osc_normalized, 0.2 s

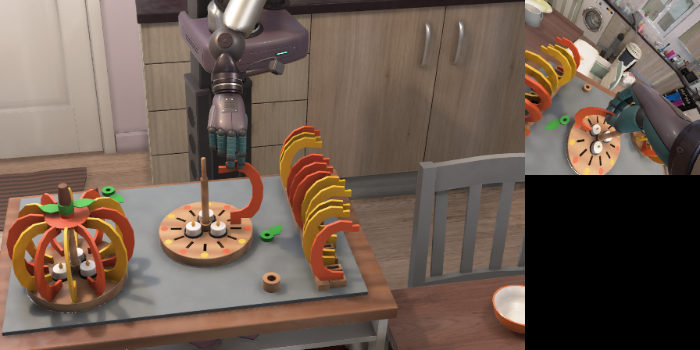R 555 -178 205, 10 -3 -99, 94 -32 10, 1, tips 15 41 124, 22 58 124, 3 58 127, -10 40 66, -22 39 59. Base. Camera 1829 -633 1076, -77 31 -56, 37 93 1

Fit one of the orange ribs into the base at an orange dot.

[0.004, -0.002, -0.015, 0.000, 0.000, -0.008, 1.00, 0.000, 0.000, 0.000, 0.000, 0.000, 0.000, 0.000, 0.000, 0.000, 0.000, 0.000, 0.000, 0.000, 0.000, 0.000, 0.000, 0.000, 0.000]
